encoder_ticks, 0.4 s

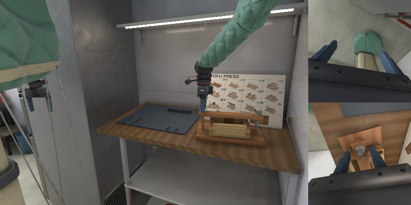R joints 46 83 -81 107 73 -58 -56, 542 -608 944, 0 0 -100, 100 -9 0, 50. L joints 24 61 -70 139 41 -86 74, 366 228 965, 0 0 -100, 0 -100 0, 110. Torso joints 945. Base. Camera -425 -631 1265, 92 27 -28, 26 -96 -5
2567,2990,1128,3263,2873,1387,1409,50,2325,2746,1251,3634,2517,1068,2892,110,945,0,0,2048

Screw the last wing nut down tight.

2566,2989,1129,3262,2875,1386,1353,50,2325,2746,1251,3634,2517,1068,2891,110,945,0,0,2048
